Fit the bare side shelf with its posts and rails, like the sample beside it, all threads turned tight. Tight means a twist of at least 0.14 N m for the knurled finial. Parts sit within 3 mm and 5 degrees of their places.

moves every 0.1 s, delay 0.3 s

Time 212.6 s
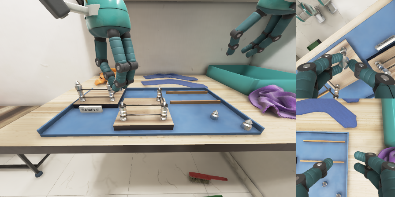C527 R569502332496589546600500509035t500470646i512523647m488522647e629454258 L482517303500600500416500554008t500513645i512487646m488488646e408467294 E499528

Rt500507498i500496499m500496499
Rt500501500i500500501m500500501 L500501500
Rt500503499i500498500m500498500
Rt500500501i500503501m500503501
Rt500500501i500502500
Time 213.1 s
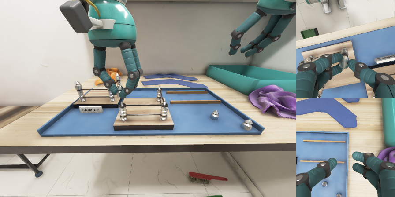C527 R569502332496589546600500509025t500477645i512519646m488519646e629454258 L483521303500600500404500528008t500513645i512487646m488488646e409470294 E499528

L499503500500500499500
L498506500499500498500
L498506500
L500506501500500499500
L501506500
L500505500
L500505500
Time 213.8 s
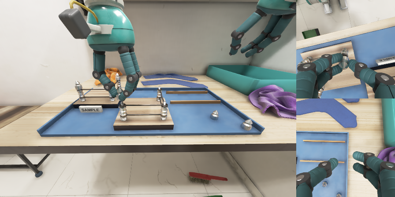C527 R569502332496589546600500509026t500478646i512521647m488521647e629454258 L483523303502600499404502528008t500513645i512487646m488488646e408471294 E499528

L500505500
hold
hold
R483501497503493499500t500499500i500501500m500501500 L500501500500511500500
R466501494507484498500 L500501501500525500500
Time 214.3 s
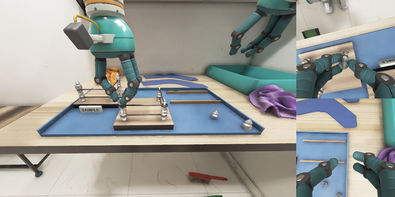C527 R569502332496589546600500509026t500478646i512521647m488521647e629454258 L483526303502600499404502528008t500513645i512487646m488488646e408473293 E499528

R454501492510478497500 L500500501500540500500e502495501
R448501491511475497500 L500500501500550500500
R446502489512474497500 L501501501500555500500
R447504488512474497500 L501501500500557500500
R453510489512474497500 L501500500500557500500
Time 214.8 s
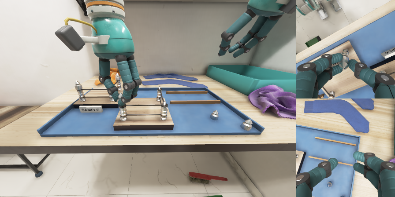C527 R556502330488585552596495529028t500477646i512522647m488522647e627457262 L483526303502600499420502560008t500513645i512487646m488488646e408472294 E499528

R460516491511474498500e494516509 L501501500500556500500
R469525492511474498500e498517502 L501501499500556500500
R477532494512474497500 L500500499500557500500
R485539496512474497500 L500501499500557500500
R491543498511476497500 L500501499500556500500
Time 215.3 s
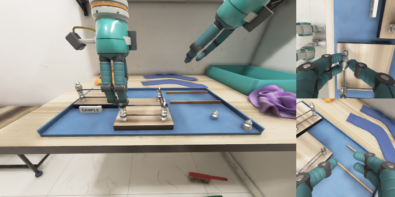C527 R529506324465573558570480568028t500477646i512522647m488522647e622465271 L484526304500600498512502599008t500513645i512487646m488488646e410471294 E499528

R493539502507485498500 L500500499500557500500e501495501
R493531505 L499500499500557500500
R494521506500499500500 L499501499500556500500
R496513504 L499501499500557500500
R498506502 L499500499500557499500
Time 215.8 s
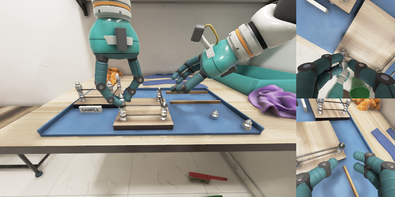C527 R520526323444565552536462585028t500477646i512522647m488522647e623477268 L484526303498600499593502538008t500513645i512487646m488488646e411470295 E499528

L499500500500556499500
L499501500500556500500
L499501500500557500500e497495499
R500500500 L498500500500556500500
L498500501500557500500
